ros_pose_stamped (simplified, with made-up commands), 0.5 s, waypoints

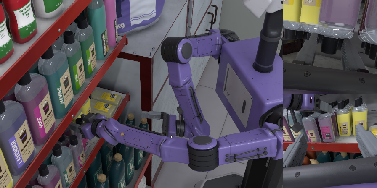R 450 -89 134, 94 -34 8, -34 -94 0, 94. L 687 -149 155, 49 -76 -42, 84 54 0, 48. Camera 736 945 1305, -19 -70 -69, -96 27 -1
right_pose: {position: {x: 0.4498, y: -0.0885, z: 0.1336}, orientation: {x: 0.667, y: -0.117, z: 0.725, w: 0.128}}
right_gripper: {position: 0.0940}
left_pose: {position: {x: 0.6874, y: -0.1487, z: 0.1554}, orientation: {x: 0.406, y: 0.739, z: -0.258, w: 0.472}}
left_gripper: {position: 0.0479}

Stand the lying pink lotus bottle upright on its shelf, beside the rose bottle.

right_pose: {position: {x: 0.4496, y: -0.0880, z: 0.1334}, orientation: {x: 0.666, y: -0.116, z: 0.726, w: 0.126}}
left_pose: {position: {x: 0.6514, y: -0.0920, z: 0.1854}, orientation: {x: 0.406, y: 0.739, z: -0.259, w: 0.472}}
left_gripper: {position: 0.0699}
